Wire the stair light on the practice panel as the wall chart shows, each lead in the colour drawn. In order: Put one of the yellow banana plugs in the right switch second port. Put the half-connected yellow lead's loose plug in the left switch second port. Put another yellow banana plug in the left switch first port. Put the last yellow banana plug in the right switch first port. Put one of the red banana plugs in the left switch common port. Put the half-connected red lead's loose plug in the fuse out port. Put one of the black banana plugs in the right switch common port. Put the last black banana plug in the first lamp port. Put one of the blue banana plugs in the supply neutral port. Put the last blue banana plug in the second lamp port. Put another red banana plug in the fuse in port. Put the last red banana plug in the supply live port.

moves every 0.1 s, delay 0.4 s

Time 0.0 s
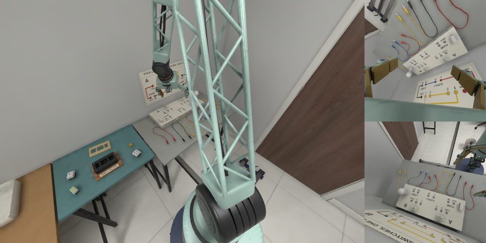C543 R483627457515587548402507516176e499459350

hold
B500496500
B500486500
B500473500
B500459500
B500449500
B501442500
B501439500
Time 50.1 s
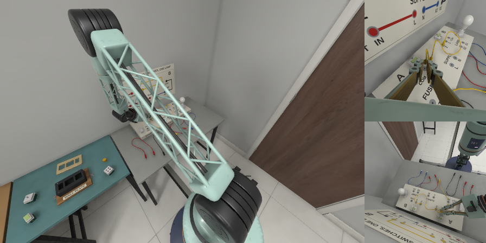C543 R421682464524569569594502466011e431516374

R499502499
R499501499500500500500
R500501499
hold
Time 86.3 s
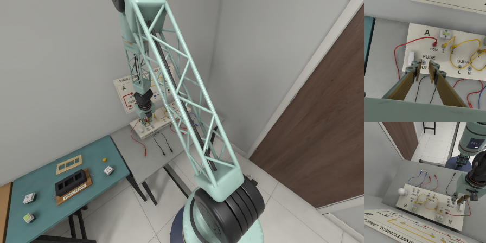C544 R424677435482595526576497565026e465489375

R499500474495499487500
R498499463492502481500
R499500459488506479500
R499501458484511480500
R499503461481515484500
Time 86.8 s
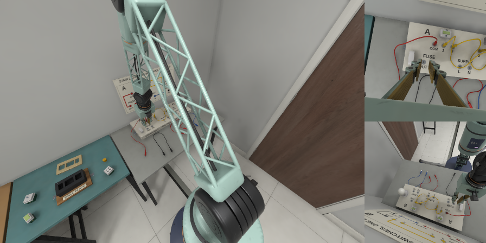C544 R424678433484595525576496565026e463488373

R499504466479517488500
R500505469477517490500
R501505472475517493500
R502507475475517495500
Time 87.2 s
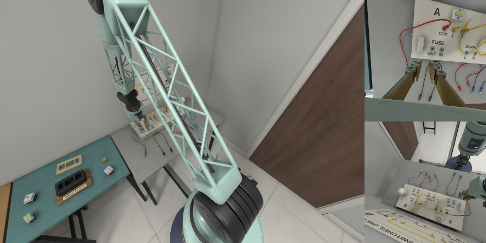C543 R424677418510599511578485561026e452490367

R502508477475517497500
R502510478474516498500
R503511479473515499500
R503513479474515500500
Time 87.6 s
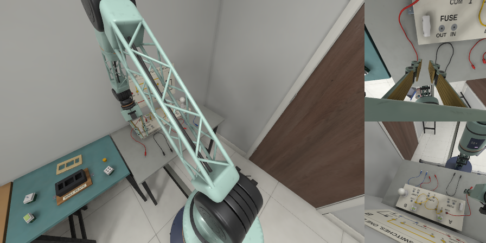C543 R424679405524595478588488545026e447501374

R502516478479511500500
R502517479486506500500
R501515484492502499500
R502511491
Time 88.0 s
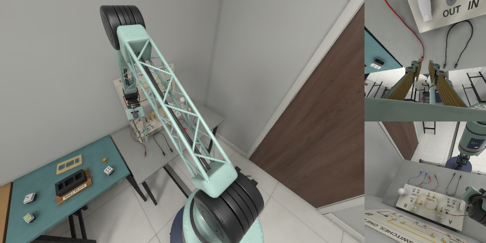C543 R425682396519581444596496528026e448517389

R501507496
R500503499
R499501500500500500500
hold
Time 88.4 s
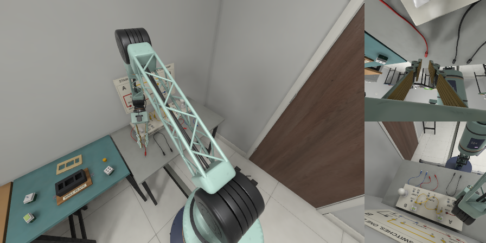C544 R426689388514567427598500518026e448532399

hold
hold
R501509495
R501518491
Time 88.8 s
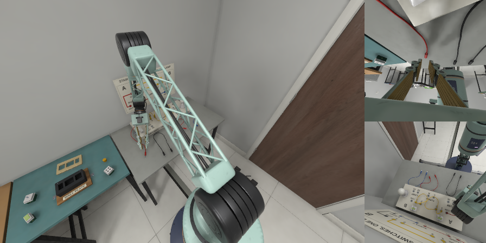C544 R426691387514566426598500518026e447533399

R501521490
R501518493
R501514496
R500511498
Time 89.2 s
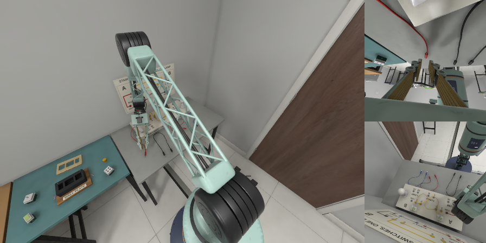C543 R426692387514566426598500518026e447534400

R500506499
hold
R500503500500500500490
R500503500500500500490
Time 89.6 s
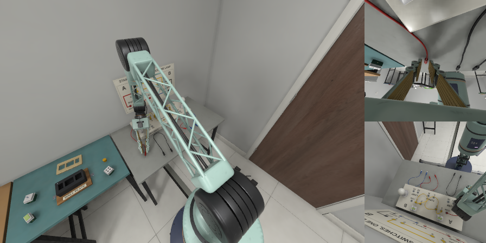C543 R426700384514566426598500518026e445539401

R500503500501500500490
R500502500501500500490
R500502500500500500492
R500502500500500500492
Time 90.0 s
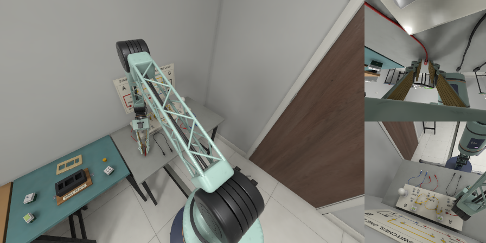C543 R426701384514565425598500518026e445540401

R501502500501500500494
R501502500501500500494
R501502500500500500494
hold
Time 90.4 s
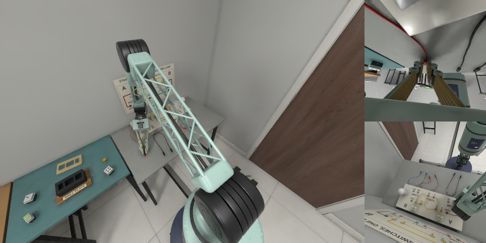C544 R426701383514565425598500518012e445541401

hold
R500491504505499502500
R499480510511498504500
R498471515517496506500
